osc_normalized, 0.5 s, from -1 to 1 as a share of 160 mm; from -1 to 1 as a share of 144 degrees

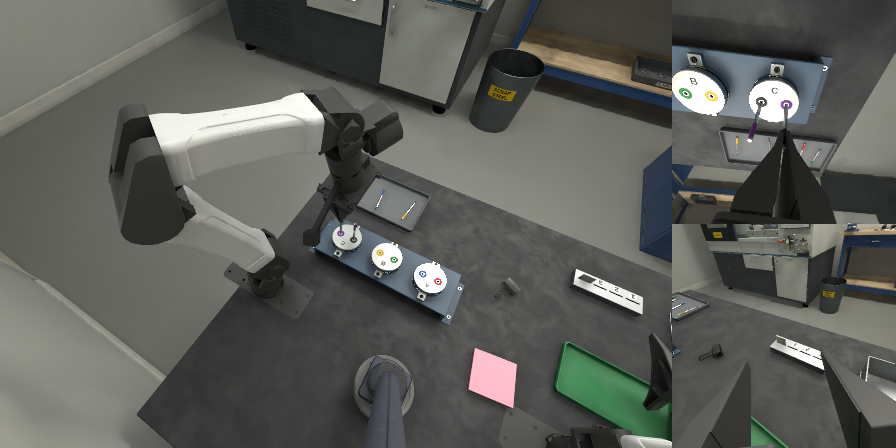R 283 -369 128, 80 53 -27, 58 -81 14, 75. L 220 211 115, 25 -2 -97, 9 100 1, 4. Camera -99 36 633, 48 28 -83, 51 -86 0

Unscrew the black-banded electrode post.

[0.000, 0.000, 0.000, 0.000, 0.000, 0.000, -1.00, -0.002, 0.003, 0.001, 0.000, -0.003, 0.414, 1.00]
